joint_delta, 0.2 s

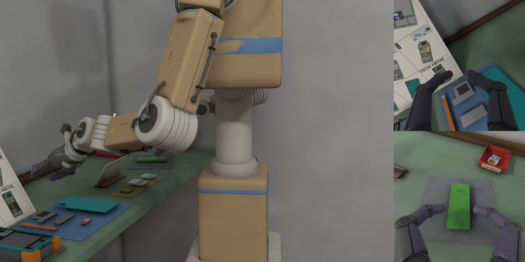R joints -13 -3 51 91 -57 -30 85, 326 -406 38, 73 11 -68, 16 -99 1, 49, tips 0 -33 131, 0 32 131. L joints 11 24 -43 92 -1 -32 102, 479 134 109, 75 -35 -57, -57 -78 -26, 26, tips 0 22 146, 0 -21 146. Torso joints 694. Base. Camera -101 1196 456, 16 -97 -20, -99 -16 -3

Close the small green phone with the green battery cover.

R459502522560458519523501t500499500i500500500 L499500500500500500500501i500500500 B500500500
